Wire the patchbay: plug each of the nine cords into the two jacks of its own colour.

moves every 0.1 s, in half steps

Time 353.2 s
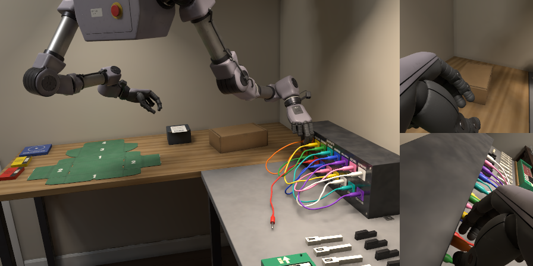C517 R596614584510600502514500401025t514527624i522567625m505567625r488542561l473539555e525549559 L447586629561575473440521423022t515472624i522435625m505434625r489460566l473462559e362540555

R496490499r500499504l500499504
R490482497r500498504l500499504
R478472491505498497500l500499502
R462468480510490495500r500499502
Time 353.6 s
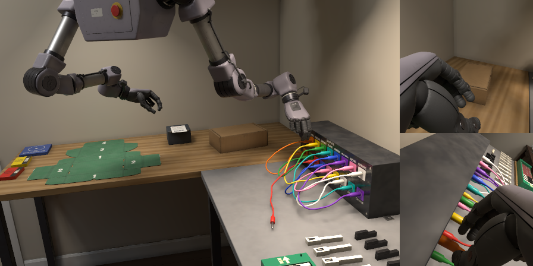C517 R592610583511599504516502401023t515528625i522566626m505566626r489540565l473538559e522551555 L447586629561575473440521423022t515472624i522435625m505434625r489460566l473462559e362540555

R449474463513476498500
R444480451513460506500
R451486447509440519500
R463490451503422530500
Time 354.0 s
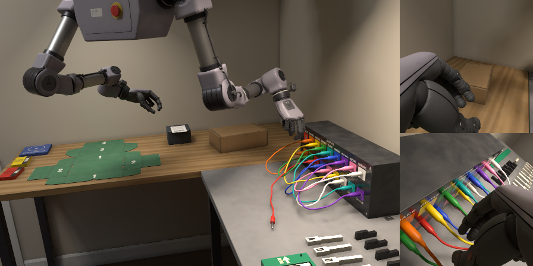C517 R582606575504599514541511409023t515528625i522566626m505566626r489540566l473538559e512556534 L447586628561575473440521423022t515472624i522435625m505434625r489460566l473462559e362540555

R471494453497412537500
R474498454493408537500
R476500457491408537500
R478500457490406539500
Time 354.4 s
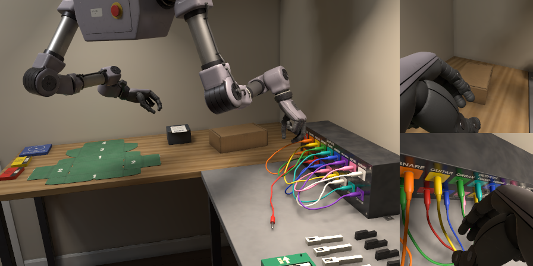C517 R575605564469595498586527458023t515528625i522566626m505565626r489540566l473538559e514553514 L447586629561575473440521423022t515472624i522435625m505434625r489460566l473462559e362540555

R478502457489406536500
R478502457489408534500
R474504456491406535500
R476506457493408536500
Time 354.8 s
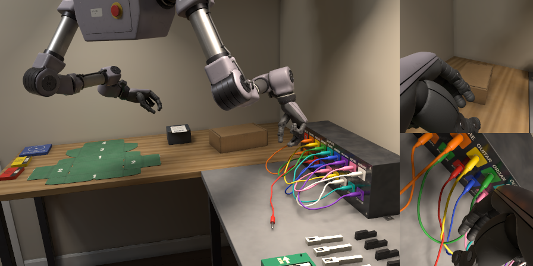C517 R569605553458584465586549515023t515528625i522566626m505565626r489540566l473538559e519547502 L447586629561575473440521423022t515472624i522435625m505434625r489460566l473462559e362540555

R474506456495408536500
R472508454497406537500
R473508452499406535500
R474508450501406536500
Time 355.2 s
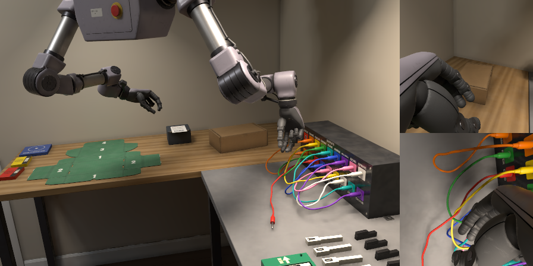C517 R564607543471574439544567560023t515528625i522566626m505565626r489540566l473538559e523541492 L447586628561575473440521423022t515472624i522435625m505434625r489460566l473462559e362540555

R474508450503408537500
R472510447507408538500
R472512447510410536500
R474512444513410538500
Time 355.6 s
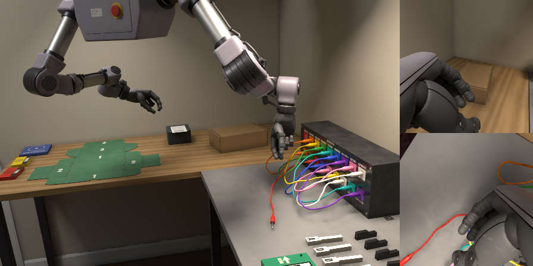C517 R559609531497573431480567572023t515528625i522566626m505565626r489540566l473538559e527533484 L447586628561575473440521423022t515472624i522435625m505434625r489460566l473462559e362540555

R474514442517412539500
R476516436520412542500
R477520434524414543500
R477524432531416543500
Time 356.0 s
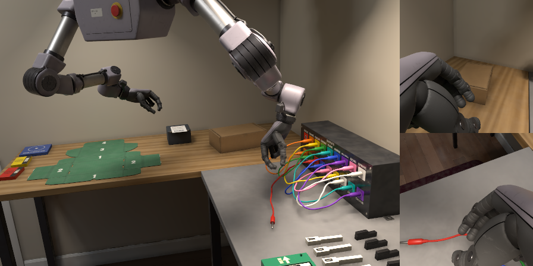C517 R555612520512582445429546553023t515528625i522566626m505566626r489540566l473538559e531523477 L447586629561575473440521423022t515472624i522435625m505434625r489460566l473462559e362540555

R480530429539422543500
R481538427546432541500
R483552426549448536500
R485562435544470528500
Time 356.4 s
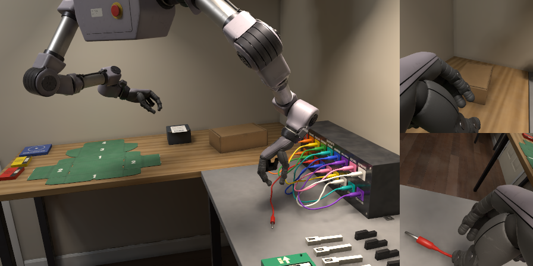C517 R550623505503598482402506517023t515528625i522566626m505565626r489540566l473538559e534516474 L447586628561575473440521423022t515472624i522435625m505434625r489460566l473462559e362540555

R488568450530494518500
R492560470516510509500
R495544484505516504500
R498526493499512502500
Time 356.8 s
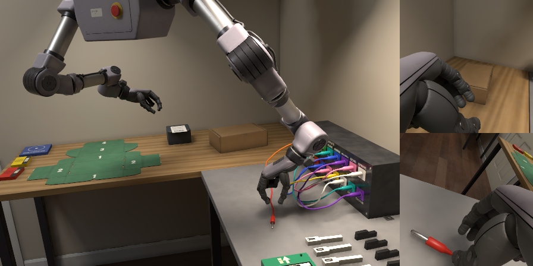C517 R549634499496600493403498523023t515528625i522566626m505565626r489540566l473538559e529525477 L447586629561575473440521423022t515472624i522435625m505434625r489460566l473462559e362540555

R499512497498506499500
hold
hold
hold
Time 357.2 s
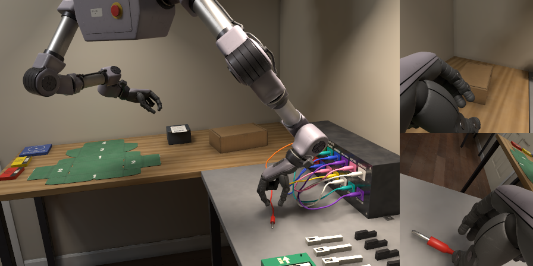C517 R548635499496600492403498525023t515528625i522566626m505565626r489540566l473538559e529526478 L447586628561575473440521423022t515472624i522435625m505434625r489460566l473462559e362540555

R499510496
R497520491500496500500
R493532487500494500500
R492538487500494500500
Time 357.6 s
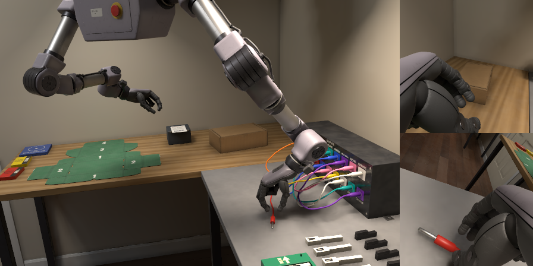C517 R548640497497600492402498522023t515528625i522566626m505565626r489540566l473538559e527530481 L447586629561575473440521423022t515472624i522435625m505434625r489460566l473462559e362540555

R495536490500496500500
R497530495
R500522500
R499516502
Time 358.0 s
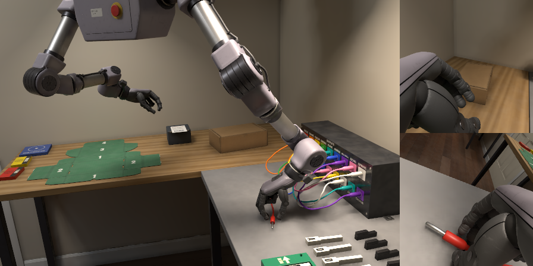C517 R547645496496600492402498521023t515528625i522566626m505565626r489540566l473538559e525536486 L447586629561575473440521423022t515472624i522435625m505434625r489460566l473462559e362540555

hold
Rt500502500i500498500m500498500
Rt500505500i499494500m500495500
hold
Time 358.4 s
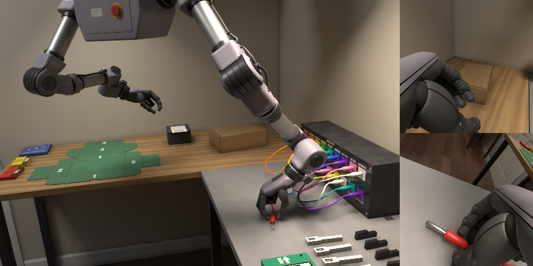C517 R547646496497600492402498521018t515530625i522562626m505563625r489540566l473538559e524536487 L447586628561575473440521423022t515472624i522435625m505434625r489460566l473462559e362540555

Rt500506500i499494500m500495500
Rt500506499i499494499m500495500
Rt500507499i499494499m500495500
R496506501499500502500t500503499i500499500m500495500
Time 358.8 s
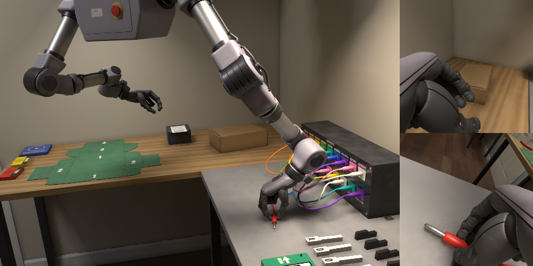C517 R548646496497600492402499521011t515532625i521557625m505557625r489540566l473538559e525536487 L447586628561575473440521423022t515472624i522435625m505434625r489460566l473462559e362540555

Rm500495500
R495506503m500495500
Rt502516495i499492497m500496497r500500499l500500499
Rt504530488i499486494m500491494r500500497l500500497
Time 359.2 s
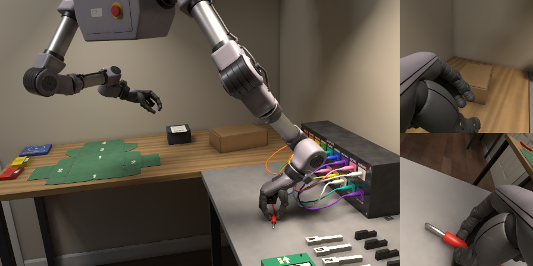C517 R547646496497600492402498520008t515532624i521556625m505554625r489540565l473538559e524536487 L447586628561575473440521423022t515472624i522435625m505434625r489460566l473462559e362540555

Rt505539481i498481492m500486491
Rt505537482r500500497
Rt505536483r500500497l500500498
Rl500500498
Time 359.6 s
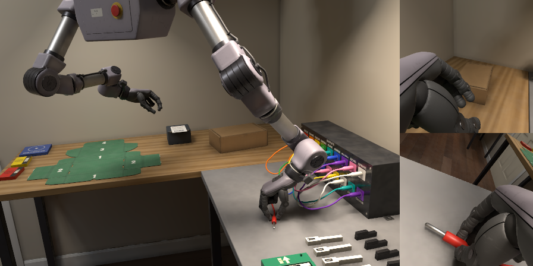C517 R547646496497600491402498520006t514534624i521556625m505554624r489540562l473538556e525537487 L447586628561575473440521423022t515472624i522435625m505434625r489460566l473462559e362540555

Rr500500497l500500498
Rl500501498
R495502503i498481491r500501497l500501498
R498496506
R501488509r500501498l500501498
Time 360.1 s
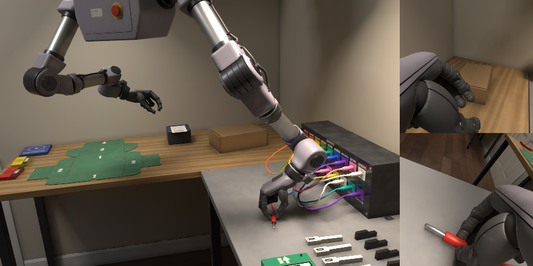C517 R547645496496600491402498521006t514534624i521556625m505554624r488541558l473539553e525536487 L447586628561575473440521423022t515472624i522435625m505434625r489460566l473462559e362540555

R504474514502496501500
R500460519502492501500
R485454533500490500500r500501499l500501499
R471454552496494499500
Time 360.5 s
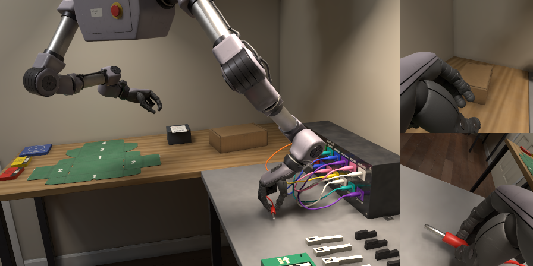C517 R547639500497600492401498517006t514534624i521556625m505554624r488541557l472539551e525531481 L447586628561575473440521423022t515472624i522435625m505434625r489460566l473462559e362540555

R464458577483512493500
R467466592468534488500
R473474601459554483500
R480480597456568480500
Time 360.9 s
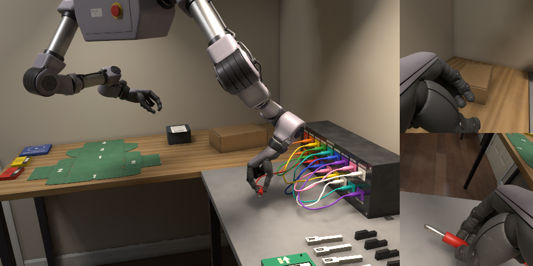C517 R541631515501597476405508530006t514534624i521556625m505554624r488542556l472540551e520533480 L447586628561575473440521423022t515472624i522435625m505434625r489460566l473462559e362540555

R485482588457574478500
R487484584459578477500
R489484582463580478500
R491482577467582479500
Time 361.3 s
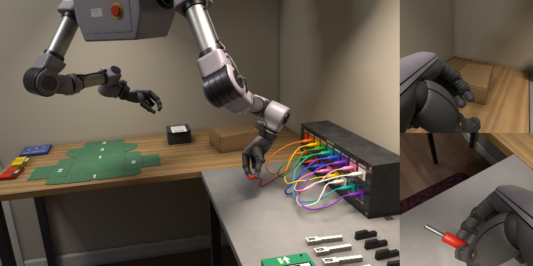C517 R537627533495586449435536567006t513534624i521556625m505554624r488542556l472540551e512543489 L447586629561575473440521423022t515472624i522435625m505434625r489460566l473462559e362540555

R495482570469582480500
R494482567471582478500
R496480568473584479500
R497478564477584480500
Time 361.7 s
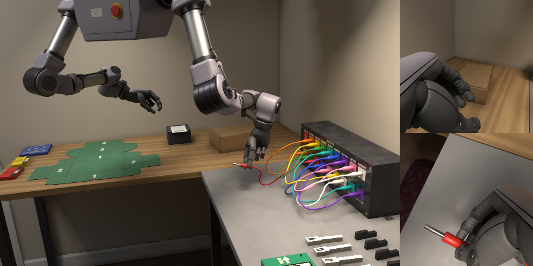C517 R535623547473576440487559580006t513534624i521556625m505554624r488542556l472540551e505549498 L447586629561575473440521423022t515472624i522435625m505434625r489460566l473462559e362540555

R500476561479584479500
R501474559483584480500
R502474555485584481500
R507474552488584479500t507535483r500501500
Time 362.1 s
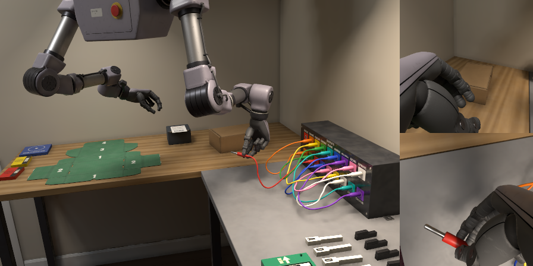C517 R534617562448574457547567557006t513534624i521556625m505554624r488542556l472540551e498553505 L447586628561575473440521423022t515472624i522435625m505434625r489460566l473462559e362540555

R511474552489586480500
R514474548493586481500
R521472546494586479500
R524474543496586480500
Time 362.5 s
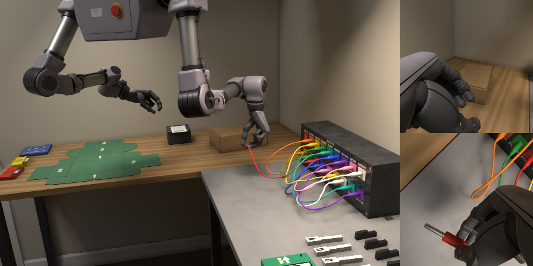C517 R537611573442580487579560513006t514534624i521556625m505554624r488543556l472540551e493556513 L447586628561575473440521423022t515472624i522435625m505434625r489460566l473462559e362540555

R529474541496588478500
R534478533496586478500
R539480531496586478500
R544482528497588476500
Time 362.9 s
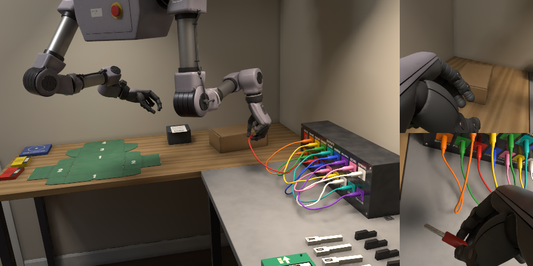C517 R543607581454588515581548466006t514534624i521556625m505554624r488543556l472540551e489558523 L447586628561575473440521423022t515472624i522435625m505434625r489460566l473462559e362540555

R547486525498586474500
R547490523496582474500
R550496522492582472500
R555500525490580472500
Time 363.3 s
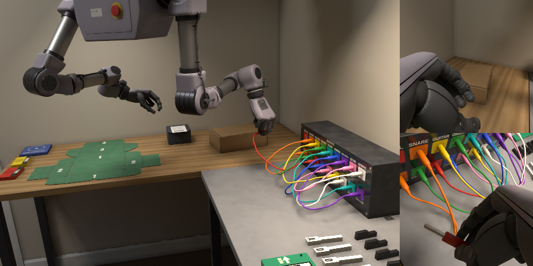C517 R555605587486594532553534422006t514534624i521556625m505554624r488543556l472540551e490559535 L447586628561575473440521423022t515472624i522435625m505434625r489460566l473462559e362540555

R562512523483566474500
R570524524475548480500
R569534521469526492500
R559538518469512505500
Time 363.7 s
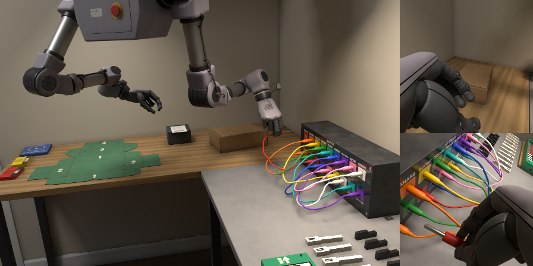C517 R571609592513598515519512403006t514534624i521556625m505554624r488543556l472540551e502557552 L447586629561575473440521423022t515472624i522435625m505434625r489460566l473462559e362540555

R539532510476504509500
R522524505483502507500
R506512500491500503500
R502504501
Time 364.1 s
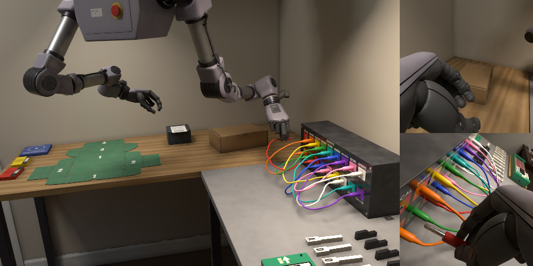C517 R576614593509600502516500401006t514534624i521556625m505554624r488543556l472540551e511552561 L447586629561575473440521423022t515472624i522435625m505434625r489460566l473462559e362540555

hold
hold
R510500501500502500500
R522500503501504498500
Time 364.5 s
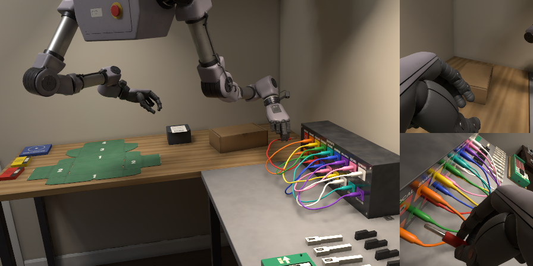C517 R577615593509600501516500401006t514534624i521556625m505554624r488543556l472540551e511552562 L447586628561575473440521423022t515472624i522435625m505434625r489460566l473462559e362540555

R534500504501504498500
R536502505501504498500
R532500504
R526498504
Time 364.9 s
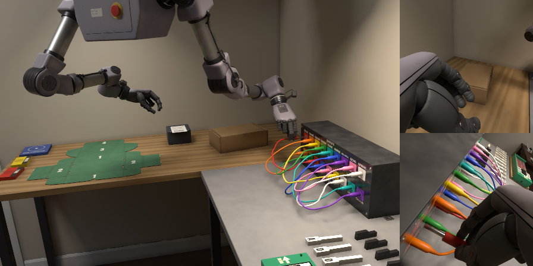C517 R584615594510599501513500401006t514534624i521556625m505554624r488543556l472540551e517549565 L447586629561575473440521423022t515472624i522435625m505434625r489460566l473462559e362540555

R518500503
R513500504
R508500500
Rt507535483i498480490m500486492
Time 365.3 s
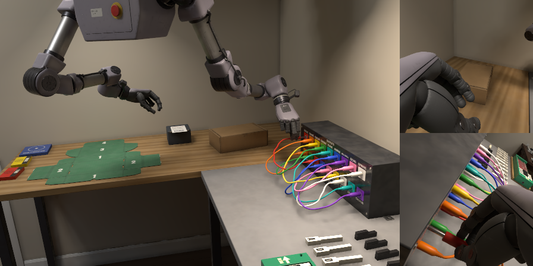C517 R587615594510599501513500401006t514534624i521556625m505554624r488543556l472540551e520548566 L447586629561575473440521423022t515472624i522435625m505434625r489460566l473462559e362540555

hold
R500500500
R502500501t507536482
R506500502t507537481i498479490m500485492
R510500501
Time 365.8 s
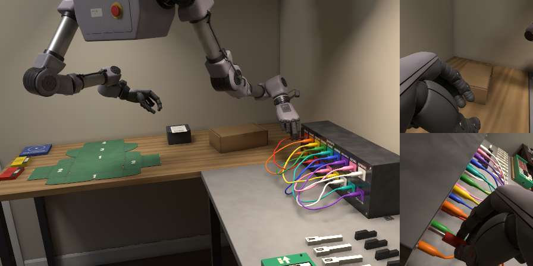C517 R587615594510599501513500401006t514534624i521556625m505554624r488543556l472540551e520548567 L447586629561575473440521423022t515472624i522435625m505434625r489460566l473462559e362540555

R514498502
R516496503
R515496505
R513496504
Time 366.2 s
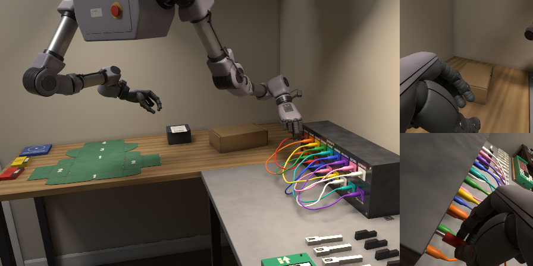C517 R589615595510600501513500401006t514534624i521556625m505554624r488543556l472540551e522546568 L447586628561575473440521423022t515472624i522435625m505434625r489460566l473462559e362540555

hold
R507498504
hold
R508498502
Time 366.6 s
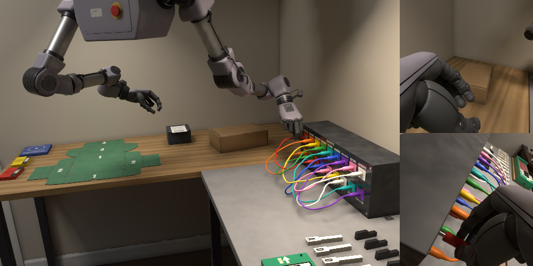C517 R590615595510600501513500401006t514535624i521556625m505554624r488543556l472540551e523546569 L447586628561575473440521423022t515472624i522435625m505434625r489460566l473462559e362540555

hold
hold
R504498501t508539480i498477489m500483491
R502502501t508541478i498476488m500483490
R500502500
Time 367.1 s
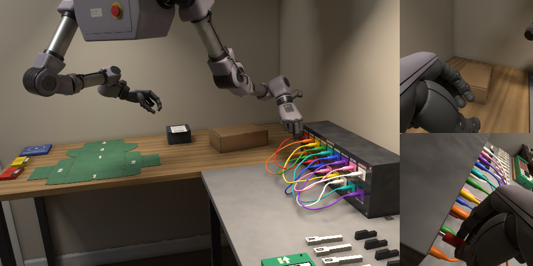C517 R590615595510599501513500401006t514535624i521556625m505554625r488543556l472540551e522546568 L447586628561575473440521423022t515472624i522435625m505434625r489460566l473462559e362540555

Rt506532485i498481491m500486492
Rt502512497i499493498m500495498
Rt500499500i500501500m500501500
hold
Ri500501500
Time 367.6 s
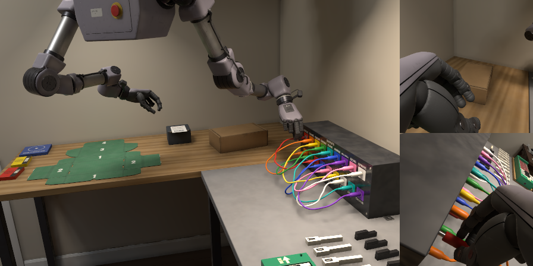C517 R590615595510599501513500401010t514532624i521558626m505556625r488543556l472540551e522546568 L447586629561575473440521423022t515472624i522435625m505434625r489460566l473462559e362540555

Rt500500499m500501500
Rt500498500i500502500m500503500
Rt501495500i501506500m500508500r500499503l500499502
Rt501496500i501506499r500498506l500499504
Rt501499500i500504499m500504500r500497507l500499505
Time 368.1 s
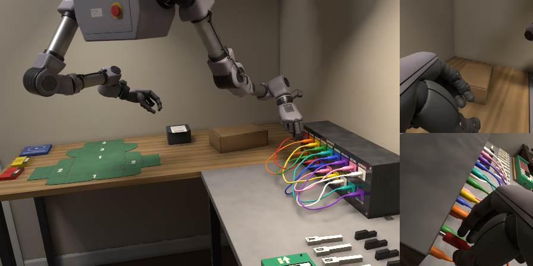C517 R590615595510599501513500401020t515528624i522563625m505563625r488542559l472539553e522546568 L447586629561575473440521423022t515472624i522435625m505434625r489460566l473462559e362540555

R498500499500502500500i500501500m500502500r500498506l500499505
R486502498499508502500r500499504l500499504
R473502498499514504500l500499503
R479502500501510503500l500499502
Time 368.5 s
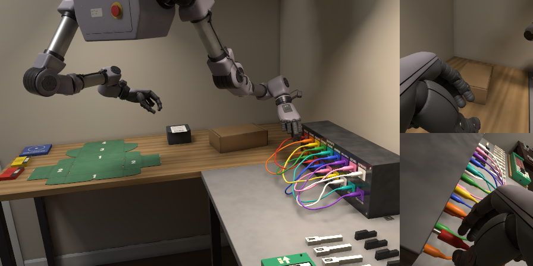C517 R588615595509600501510500400020t515529624i522564625m505564625r489540565l473538558e522546569 L447586629561575473440521423022t515472624i522435625m505434625r489460566l473462559e362540555

R492502500t500501500i500498500m500499500r500500501
Rt500505500i500495500m500495500
Ri499495500
Rt500504500i499494500m500495500
